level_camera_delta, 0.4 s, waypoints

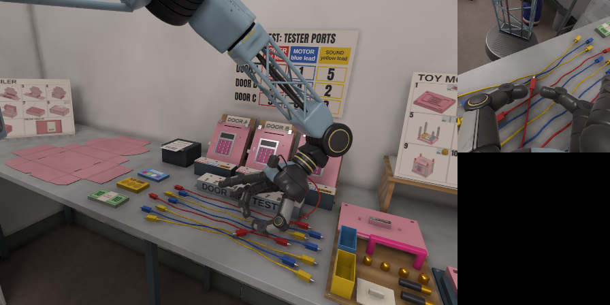R 66 361 528, -66 70 -26, -48 -13 87, 19, tips 0 -22 158, 30 125 157, 0 20 160, -30 125 157. Base. Camera 402, 2 34 94, 100 -5 0

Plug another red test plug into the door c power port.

R487519496503501495501t500500500i500500500m500500500r500500500
